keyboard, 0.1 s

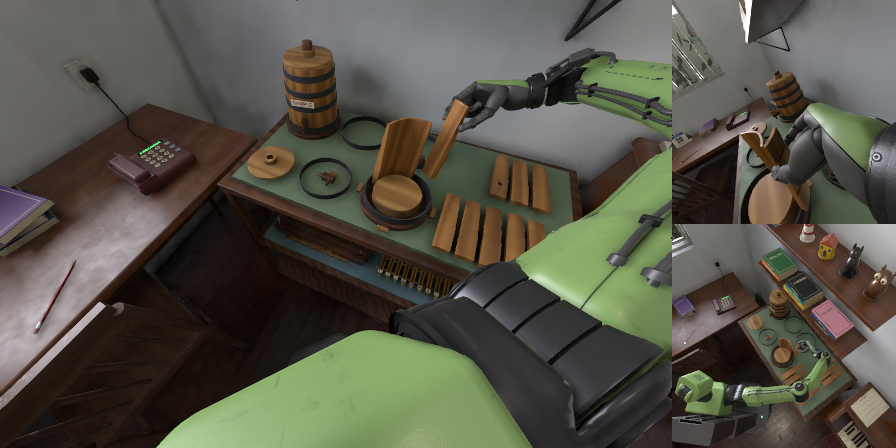R 273 317 486, -74 54 -40, -48 0 88, 20, tips 14 23 124, 15 71 125, 6 45 63, -10 43 56. Base. Camera 1326, 0 84 54, 100 0 0

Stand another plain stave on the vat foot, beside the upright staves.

> a6 f1 s3 q1 x15
